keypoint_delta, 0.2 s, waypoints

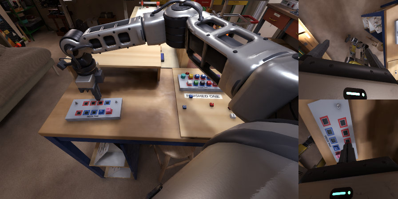R -205 374 350, 0 100 0, -4 0 100, 2. L -422 125 -64, 0 100 0, 62 0 78, 110. Base. Head -34 49. Camera 440, 0 75 66, 100 0 0

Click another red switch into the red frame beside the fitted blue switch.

R501514499500500505500500496 L500500500 B500500500
